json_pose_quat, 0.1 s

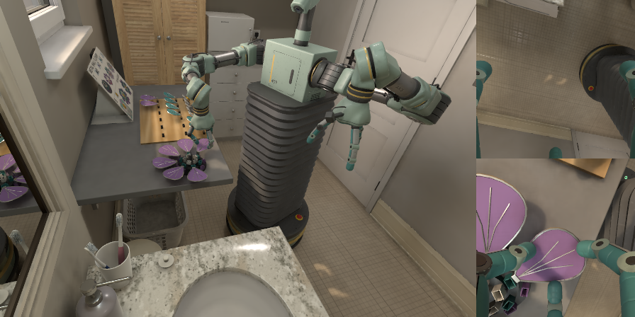R 490 -34 63, -17 -8 -98, -83 55 10, 52, tips 0 -33 146, 30 17 146, -31 17 146. L 373 477 275, 0 0 -100, 40 -91 0, 142, tips 0 82 147, 71 -41 147, -71 -41 147. Base. Camera 1003 750 645, -55 -60 -58, -78 62 9
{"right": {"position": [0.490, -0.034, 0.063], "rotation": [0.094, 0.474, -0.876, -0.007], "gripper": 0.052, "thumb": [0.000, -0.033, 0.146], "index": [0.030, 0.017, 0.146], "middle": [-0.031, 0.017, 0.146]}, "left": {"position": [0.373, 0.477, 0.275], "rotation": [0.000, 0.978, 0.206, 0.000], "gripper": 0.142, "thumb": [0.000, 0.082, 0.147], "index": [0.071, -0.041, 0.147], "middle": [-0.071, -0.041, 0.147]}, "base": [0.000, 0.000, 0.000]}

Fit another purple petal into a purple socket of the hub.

{"right": {"position": [0.491, -0.034, 0.060], "gripper": 0.038, "thumb": [0.000, -0.023, 0.143], "index": [0.016, 0.009, 0.141], "middle": [-0.016, 0.009, 0.141]}, "left": {"position": [0.373, 0.478, 0.275]}}
